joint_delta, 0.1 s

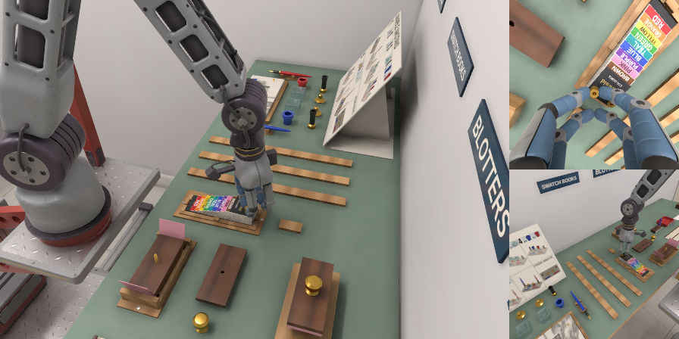R joints -16 17 132 4 27 -116, 679 121 908, 6 5 -100, -62 79 0, 10, tips 19 -12 147, 18 14 146, -18 7 145, -18 -8 145. Torso joints 384. Base. Camera 845 -433 1498, -22 73 -65, 96 29 0

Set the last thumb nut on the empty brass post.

R497501501469494686490t500510496i500486494m500491496r500509496 B500500500
